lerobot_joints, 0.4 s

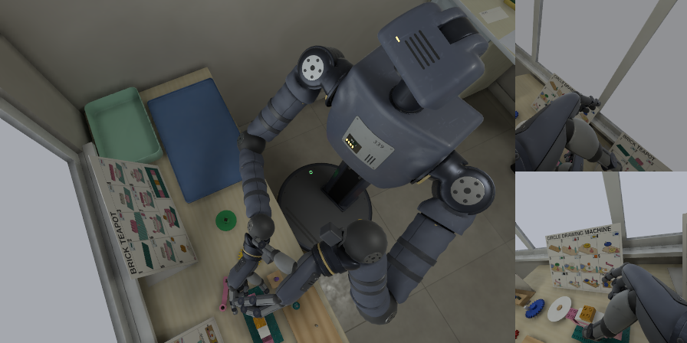R joints 38 11 -53 96 9 -56 96, 597 99 223, 22 75 -62, 96 -28 0, 58, tips 15 -3 124, 15 97 126, 6 43 74, -10 40 66, -21 39 59. L joints 62 14 -26 123 26 -105 103, 552 50 542, 46 -75 -48, -84 -54 4, 96, tips 15 12 123, 21 -106 124, 4 -106 125, -13 -107 122, -28 -104 102. Torso joints 750. Base. Camera 558 85 1160, -23 -27 -93, -76 65 0
{"right_j1.pos": 38.3, "right_j2.pos": 11.0, "right_j3.pos": -52.5, "right_j4.pos": 96.2, "right_j5.pos": 9.2, "right_j6.pos": -56.3, "right_j7.pos": 96.2, "right_grip.pos": 61, "right_thumb_x.pos": 14.8, "right_thumb_y.pos": -3.4, "right_thumb_z.pos": 124.1, "right_index_x.pos": 15.3, "right_index_y.pos": 96.7, "right_index_z.pos": 125.6, "right_middle_x.pos": 6.3, "right_middle_y.pos": 43.3, "right_middle_z.pos": 74.4, "right_ring_x.pos": -9.8, "right_ring_y.pos": 40.1, "right_ring_z.pos": 65.8, "right_little_x.pos": -21.5, "right_little_y.pos": 38.9, "right_little_z.pos": 59.5, "left_j1.pos": 61.7, "left_j2.pos": 13.6, "left_j3.pos": -25.5, "left_j4.pos": 123.5, "left_j5.pos": 25.6, "left_j6.pos": -105.1, "left_j7.pos": 102.7, "left_grip.pos": 100, "left_thumb_x.pos": 15.1, "left_thumb_y.pos": 12.0, "left_thumb_z.pos": 123.1, "left_index_x.pos": 21.1, "left_index_y.pos": -105.6, "left_index_z.pos": 124.2, "left_middle_x.pos": 4.0, "left_middle_y.pos": -106.2, "left_middle_z.pos": 125.3, "left_ring_x.pos": -12.6, "left_ring_y.pos": -106.9, "left_ring_z.pos": 121.5, "left_little_x.pos": -28.2, "left_little_y.pos": -104.4, "left_little_z.pos": 102.2, "t1.pos": 750.5, "forward.pos": 0.0, "left.pos": 0.0, "turn_left.pos": 0.0}

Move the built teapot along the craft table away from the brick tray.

{"done": true}
